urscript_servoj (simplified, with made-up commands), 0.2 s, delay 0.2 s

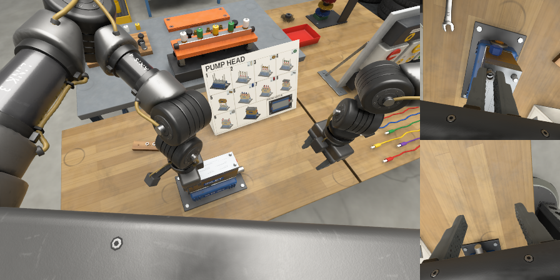R joints 95 47 -119 126 -66 -12 52, 398 -310 184, 0 1 -100, -92 -39 -1, 68. L joints 92 1 -115 133 -70 -15 154, 305 76 188, 0 0 -100, 91 42 0, 12. Torso joints 871. Base. Head 3 60. Camera 117 3 750, 50 2 -87, 5 -100 0
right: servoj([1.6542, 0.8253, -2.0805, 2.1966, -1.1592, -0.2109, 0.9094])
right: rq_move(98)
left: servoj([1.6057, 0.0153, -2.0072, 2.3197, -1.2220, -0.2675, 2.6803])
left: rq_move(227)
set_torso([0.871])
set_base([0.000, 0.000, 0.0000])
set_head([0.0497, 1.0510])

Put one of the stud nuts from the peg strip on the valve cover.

right: servoj([1.6541, 0.8245, -2.0804, 2.1951, -1.1592, -0.2101, 0.9089])
left: servoj([1.5777, 0.0183, -2.0241, 2.2971, -1.2200, -0.2929, 2.6560])
left: rq_move(254)
set_base([0.000, 0.000, -0.0002])
